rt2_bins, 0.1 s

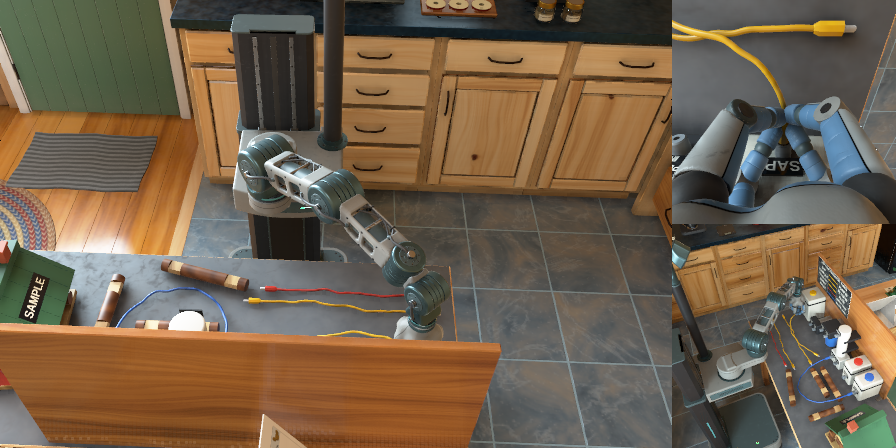R 626 359 57, 0 -1 -100, 71 70 -1, 5, tips 0 -8 156, 12 0 157, 0 16 155, -16 0 155. Base. Camera 1458 171 1401, -68 0 -73, -1 100 1

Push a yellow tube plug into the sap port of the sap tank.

0 128 128 128 128 128 128 203 128 125 128 131 128 128 128 130 129 126 128 129 128 128 128
